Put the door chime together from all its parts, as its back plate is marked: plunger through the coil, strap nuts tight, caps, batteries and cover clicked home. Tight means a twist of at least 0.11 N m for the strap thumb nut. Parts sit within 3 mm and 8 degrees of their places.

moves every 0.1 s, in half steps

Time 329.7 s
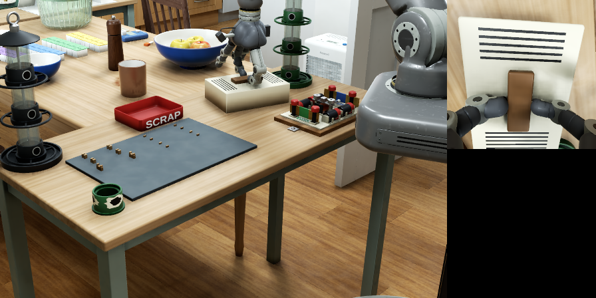C524 R515643685498600504457496590028t500471657i530623659m500522660r470621660e563514619

R500494500t500508497i500492506r500492506
R502474499t500510497i500492506m500486494r500492506
R506452495500498500500i500492506r500492506
R525428482500492500500i500492505r500492505
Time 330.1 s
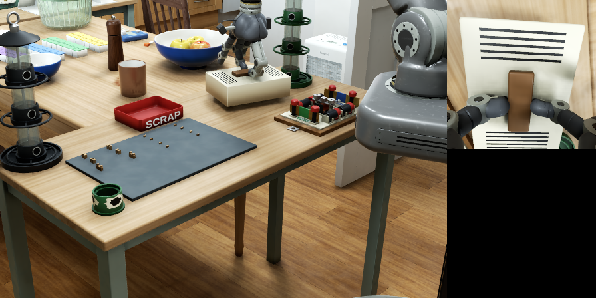C524 R517636684498600504455495589026t500472658i530612667m500522660r470611668e564511616

R547416467500488500500i500492505r500492505
R571428454500486500500i500492505m500485493r500494504
R586452442498484501500i500492505r500493504
R594474436497482499500i500492504r500496502
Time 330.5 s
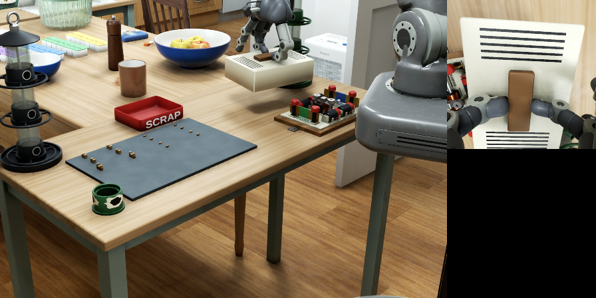C524 R533622673497600504445495583026t500472658i530602673m500522660r470602674e576497604

R599486432499482498500
R600494431499482498500t500509496r500498501
R597498433497482499500i500496501r500497501
R589500439497486499500
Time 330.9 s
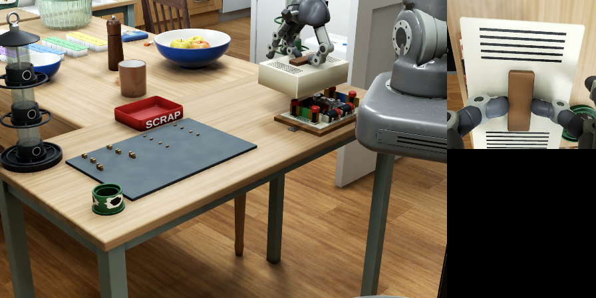C524 R555621658496600504434495575026t500472658i530595676m500522660r470598675e587487590

R577502447499490498500
R555508461499494498500r500497501
R533514476497496499500
R514510491
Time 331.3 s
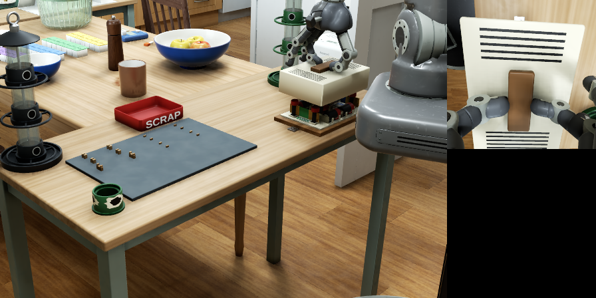C524 R565623650496600503431495572026t500472658i530594676m500522660r470595676e592484582

R504502498
hold
hold
R500504500
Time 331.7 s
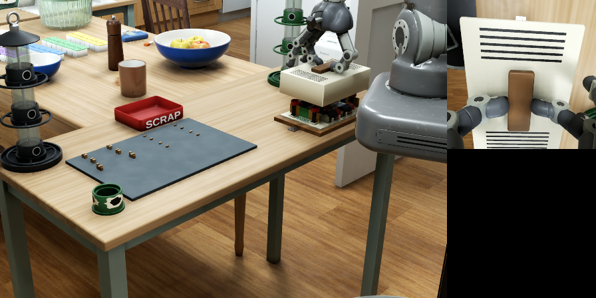C524 R565623651497600503431495572026t500472658i530594676m500522660r470595676e592484582

R502512499
R502518499
R500522500
R499528498e502510523
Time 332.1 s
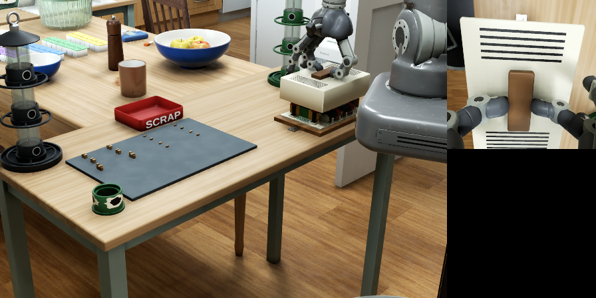C524 R565628650497600503431496572026t500472658i530594676m500522660r470595676e591485585

R499532498
R500530500
R500530500
R500526500
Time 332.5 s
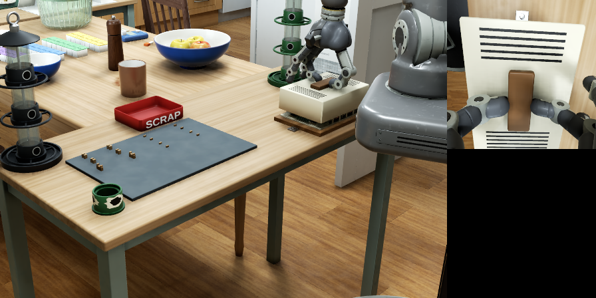C524 R566635650497600503431496572026t500472658i530594676m500522660r470595676e591488591

R500522500
R500516500
R500510500
R500504500
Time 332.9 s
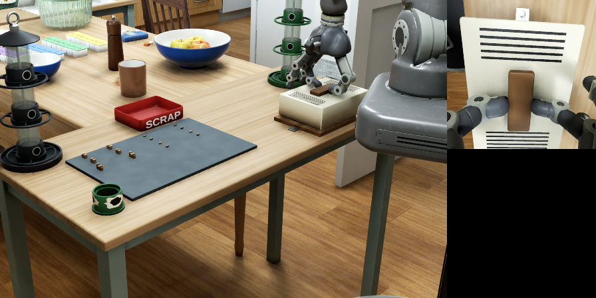C524 R565639650497600503431496572026t500472658i530594676m500522660r470595676e590489595

hold
hold
hold
R500508500t500514493i500503499m500478488r500502499
R500516500t500520489m500469481
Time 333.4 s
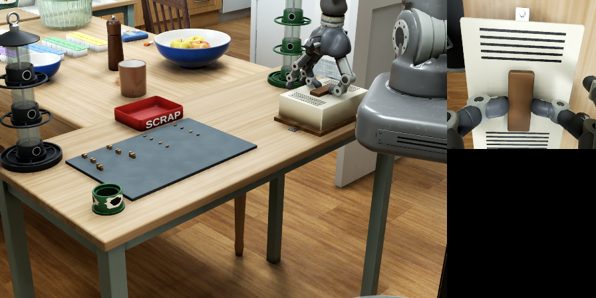C524 R565639650497600503431495572026t500472658i530594676m500522660r470595676e590490595

R500520500t500520489i500501500m500469480r500501500
R499522498t500520490m500468481r500499500
R499522498i500498501m500467481r500498501
R499520498
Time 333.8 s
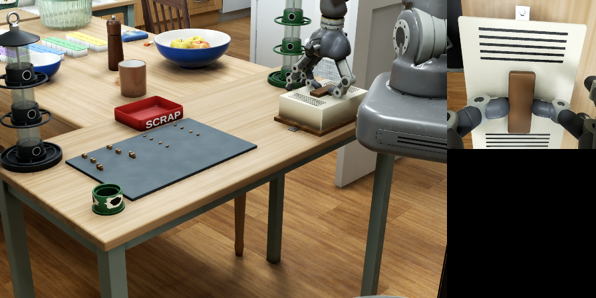C524 R566640651497600503431496572025t500473656i530596676m500522658r470595676e589490597

R499510498
R499500498
R501500497
R501500497
